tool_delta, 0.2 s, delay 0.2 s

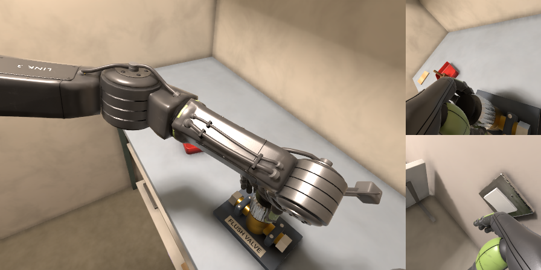R 284 148 102, 61 7 79, 78 -24 -58, 96, tips 15 -12 123, 21 106 124, 4 106 125, -13 107 122, -28 104 102. L 156 433 268, -1 100 -1, 2 -1 -100, 53, tips 15 -13 124, 21 -82 126, 4 -81 126, -13 -79 122, -28 -80 109. Camera 1359, 4 67 74, 100 -6 0

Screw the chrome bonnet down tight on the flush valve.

R500500500500500500500 L502501499500501548483t502473495i500514498m500506498r500501500l500500500
